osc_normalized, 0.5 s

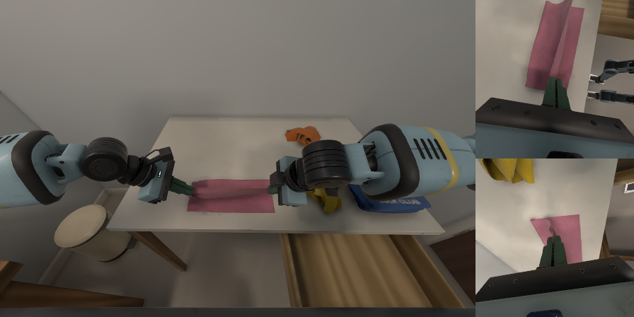R 461 -102 893, 35 25 -91, -94 5 -35, 2. L 458 146 893, 16 -57 -80, -98 -3 -17, 2. Base. Head 0 46. Camera 202 0 1291, 70 0 -72, 0 -100 0

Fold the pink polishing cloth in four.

[-0.106, -0.006, -0.266, 0.002, -0.192, -0.017, 1.00, -0.099, -0.004, -0.258, -0.002, -0.090, 0.028, 1.00, 0.000, 0.000, 0.000, 0.000, 0.000]
